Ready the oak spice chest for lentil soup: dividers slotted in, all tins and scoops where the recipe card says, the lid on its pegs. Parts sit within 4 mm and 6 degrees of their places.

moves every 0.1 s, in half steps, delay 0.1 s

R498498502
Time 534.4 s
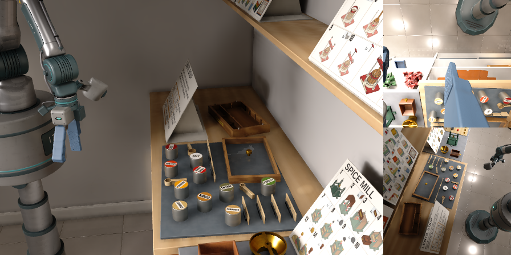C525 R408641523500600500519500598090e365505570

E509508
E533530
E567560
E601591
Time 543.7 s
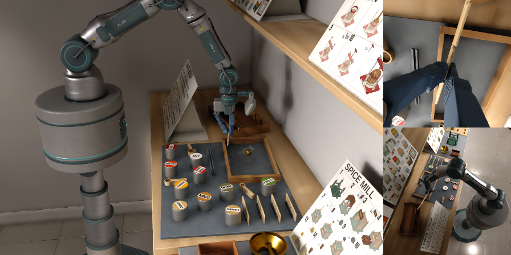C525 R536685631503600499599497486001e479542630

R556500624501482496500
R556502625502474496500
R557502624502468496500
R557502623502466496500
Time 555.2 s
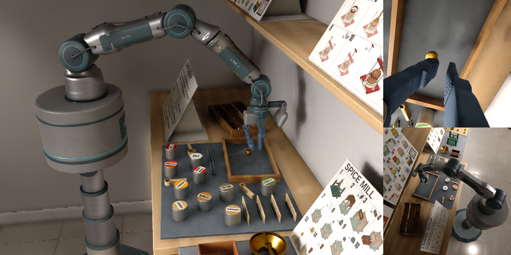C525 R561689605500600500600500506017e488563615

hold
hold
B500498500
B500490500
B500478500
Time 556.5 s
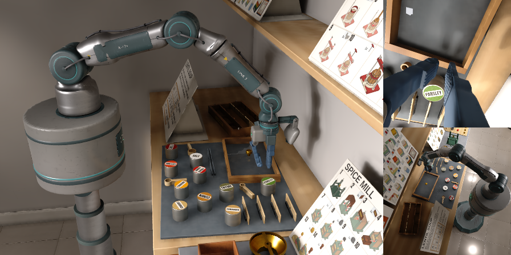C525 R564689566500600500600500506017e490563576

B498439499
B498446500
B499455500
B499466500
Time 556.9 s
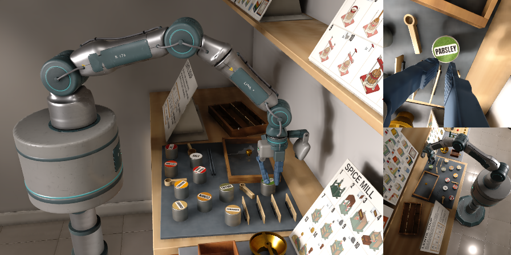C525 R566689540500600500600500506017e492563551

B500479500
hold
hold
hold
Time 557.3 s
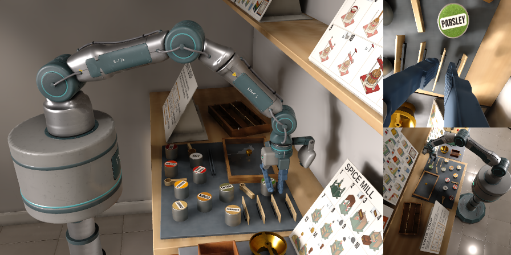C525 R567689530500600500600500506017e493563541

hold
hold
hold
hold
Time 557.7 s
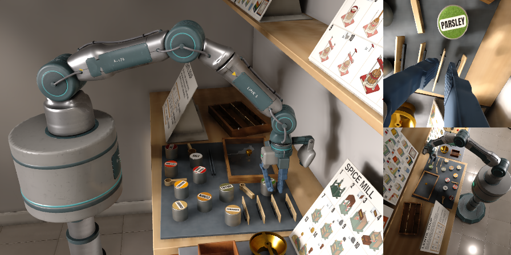C525 R567689531500600500600500506017e493563541

R500496502
R518496501
R538496502
R548498503
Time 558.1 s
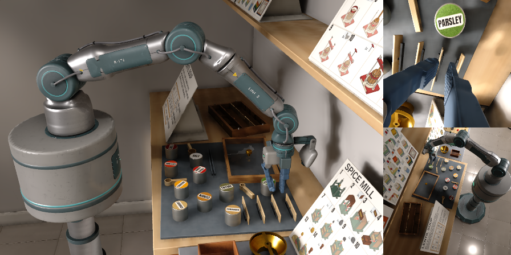C525 R569688531500600500600500506017e493565541

R542498502500502500500
R524498501
hold
R498496502
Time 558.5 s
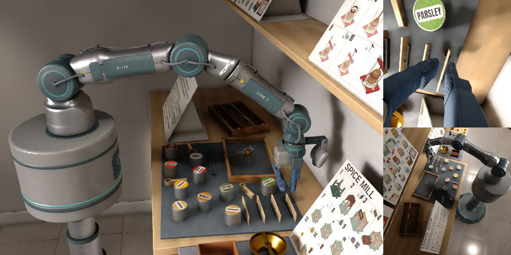C525 R577689531499600500600501505017e496574542

hold
R498498502
R500510502
R500522502
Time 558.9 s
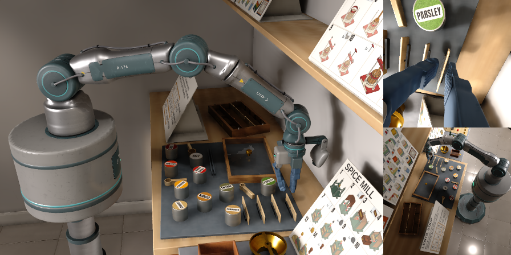C525 R577689531500600500600500505017e496574542

R498534502
R496536500
R494536500
R492532502
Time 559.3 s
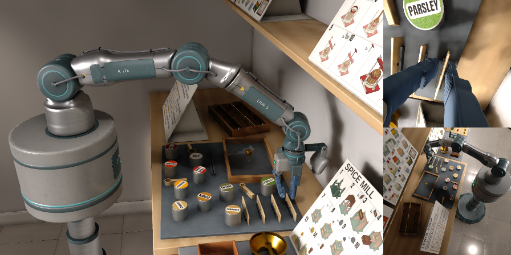C525 R577696531500600500600500505017e496580541

R494524502
R494514502
hold
hold
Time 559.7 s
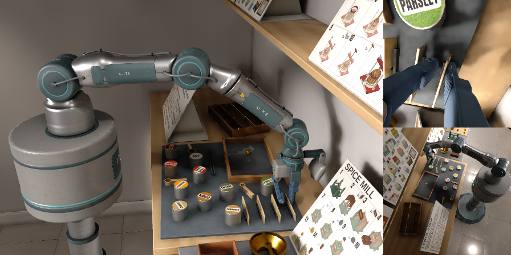C525 R576701531500600500600500505017e497584541

hold
R496498502500500500483
hold
hold
hold
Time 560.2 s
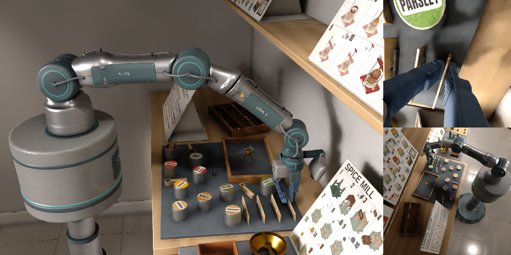C525 R576701531500600500600500505003e497584541

hold
hold
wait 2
R496470506500500500500
R493442514500496500500
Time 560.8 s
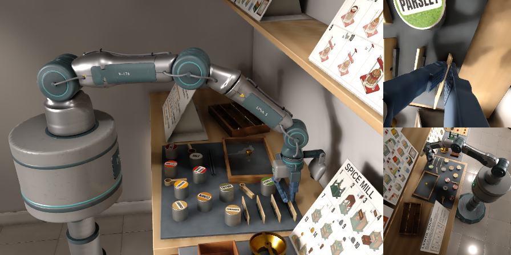C525 R576701531500600500600500505002e497584541

R488416541500482498500
R479418575500468498500
R475444608500456500500
R471476625500448500500
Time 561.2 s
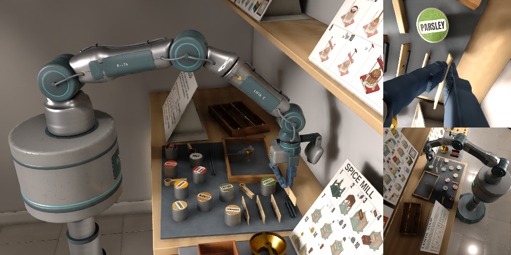C525 R574688538502600500599498517002e495569546

R470496633500444500500
R469496631503444499500
R470498632503444499500
R469498631504444498500
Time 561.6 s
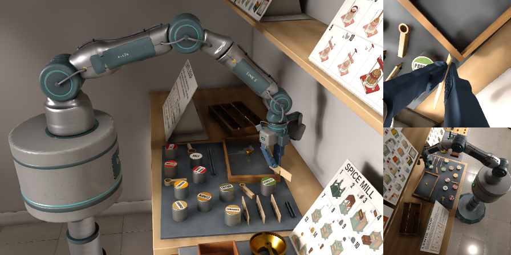C525 R569685564502600500585498552002e493561560

R468498631504444498500
R468498631503444500500
R469498631503444500500
R469500632504444499500
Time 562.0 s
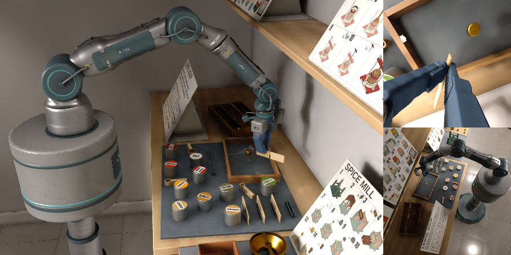C525 R563686591502600502558497581002e490558575

R469500631503444498500
R468500630504444498500
R469498630504444501500
R469498630504444501500
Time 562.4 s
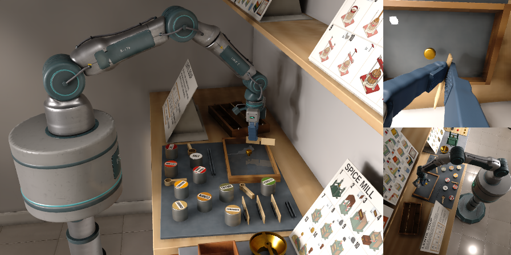C525 R557686619502600504521496598002e487561589

R470498624504446500500
R472498616504448500500
R476498592504458500500
R483498564504472501500
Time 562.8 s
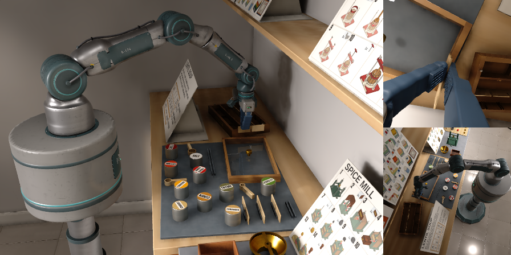C525 R551686645499600506483494598002e483567603

R490498531502486500500
hold
hold
hold
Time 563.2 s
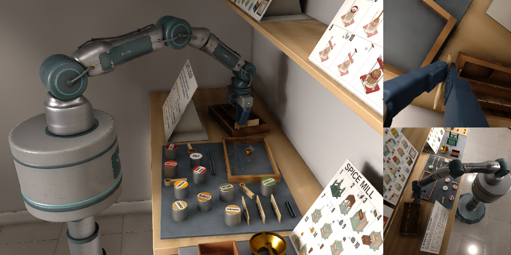C525 R549687654498600506469493595002e481571607

hold
hold
R498496493
hold
R498496493
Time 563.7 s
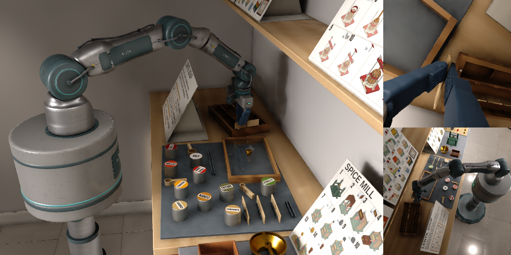C525 R549687653498600507470493595002e481571607

hold
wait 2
B500504500
B500513500
B501525500
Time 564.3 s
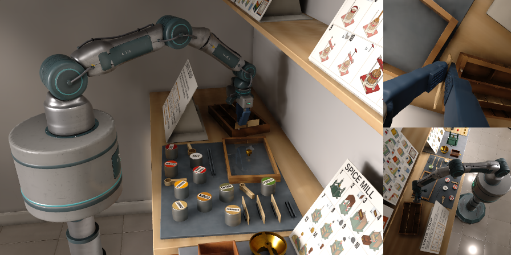C525 R549687653498600507470493595002e481571607

B501538500
B501548500
B501557500
B501563500
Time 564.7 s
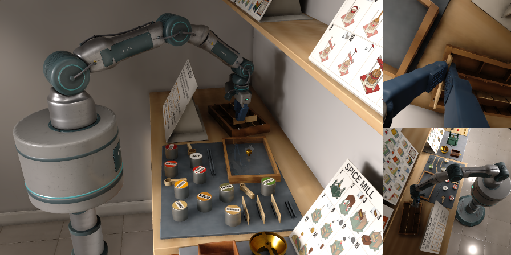C525 R548687667498600507470493595002e480571621

B501568500
B501570500
B501569500
B501565500
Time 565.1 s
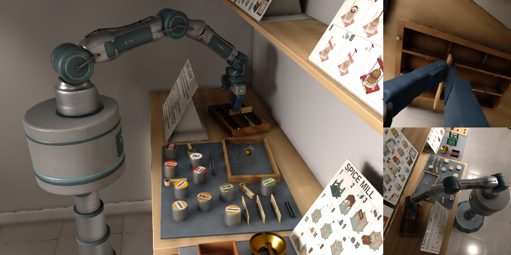C525 R546687694498600507470493595002e478571647

B501559500
B501551500
B501541500
B501530500
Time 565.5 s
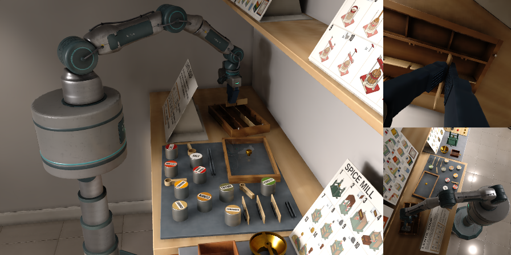C525 R544687718498600506470493595002e476571672

R497496495503500499500 B500517500
hold
hold
hold
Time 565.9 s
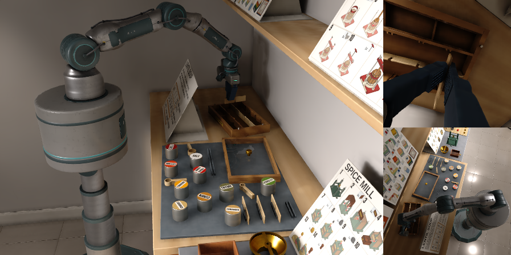C525 R543687726498600507470493595002e476570680

hold
R497498503
hold
hold
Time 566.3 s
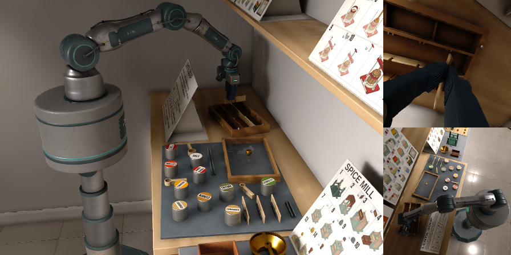C525 R543687726498600507470493595002e475570680

R496502499496500505500
R496508501493500508500
R496514501
R496512499
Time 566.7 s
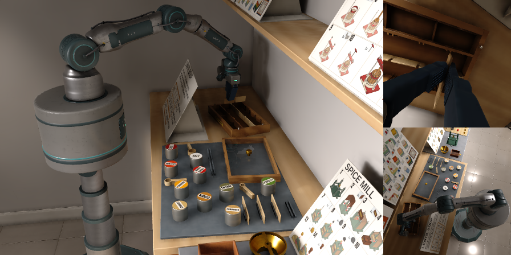C525 R543688727495600505470494595002e476574680

R495514496500500500500
R497516495
R497516497
R499510497
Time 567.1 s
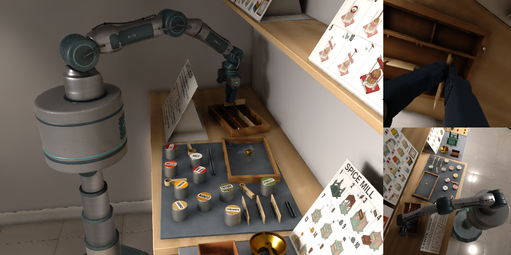C525 R543691727494600504470495595002e476578681

R501502498
R501500498501500498500
R501504498501500496500
R499510497502500492500
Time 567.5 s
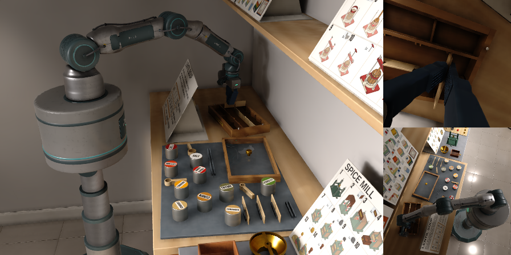C525 R543693727494600504470495595002e477580681

R497520497502500492500
R497526497502500494500
R497528497501500496500
R496520499
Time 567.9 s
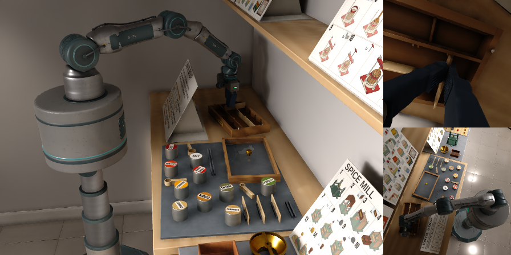C525 R543697726499600505470495595002e476580681

R496512499
R497506497
R497502497
hold
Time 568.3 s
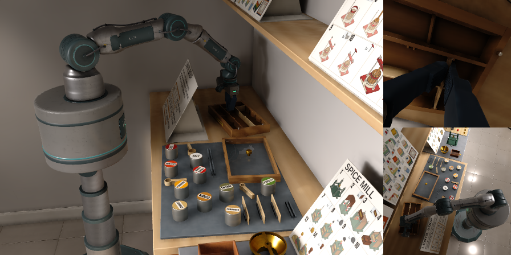C525 R543701727500600505470495595002e476582682

hold
R497500497500500500510
R496500499500500500508
hold
hold
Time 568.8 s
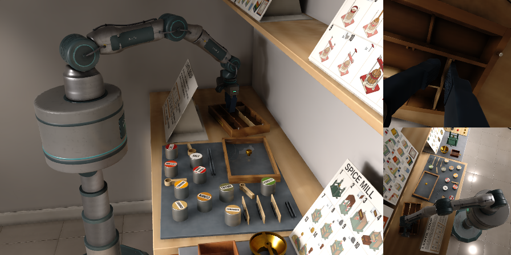C525 R543701727499600505470495595016e476582682

hold
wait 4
R498496499
hold
R496496499
